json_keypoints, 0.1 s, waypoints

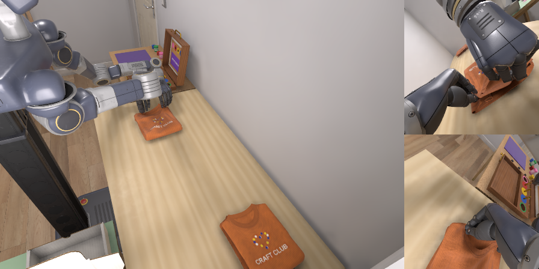R 382 228 41, -2 -29 -96, 5 95 -29, 0, tips 15 42 125, 23 49 125, 4 50 127, -13 47 122, -28 49 109. L 505 224 43, -2 -33 -94, 4 94 -33, 0, tips 15 -39 126, 21 -53 126, 4 -49 127, -12 -47 122, -27 -49 110. Base. Camera 198 -840 828, 35 65 -68, 90 -44 4
{"right": {"points": [384.2, 263.3, 156.1, 381.9, 218.5, 44.4, 382.8, 237.6, 38.5], "thumb": [15.4, 42.2, 125.5], "index": [22.8, 49.0, 125.3], "middle": [3.8, 50.2, 127.1], "ring": [-12.7, 47.0, 122.0], "little": [-27.9, 48.7, 109.3]}, "left": {"points": [506.5, 263.8, 156.7, 505.1, 233.6, 40.1, 504.2, 214.8, 46.7], "thumb": [15.1, -39.0, 125.8], "index": [21.2, -52.6, 126.2], "middle": [4.2, -49.4, 126.9], "ring": [-12.1, -47.4, 121.7], "little": [-27.2, -48.8, 109.5]}, "base": [0.0, 0.0, 0.000]}

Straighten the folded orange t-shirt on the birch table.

{"right": {"points": [384.5, 274.5, 148.1, 381.6, 224.6, 38.5, 382.5, 243.4, 31.8], "thumb": [16.3, 60.2, 119.0], "index": [20.3, 38.8, 121.4], "middle": [4.6, 42.3, 123.1], "ring": [-12.7, 46.9, 122.0], "little": [-27.8, 49.5, 109.3]}, "left": {"points": [507.6, 274.4, 148.6, 505.5, 239.4, 33.4, 504.7, 220.8, 40.8], "thumb": [16.1, -58.5, 119.0], "index": [20.7, -42.9, 122.8], "middle": [4.6, -42.7, 123.5], "ring": [-12.1, -48.1, 121.7], "little": [-27.1, -49.3, 109.5]}, "base": [0.0, 0.1, 0.000]}
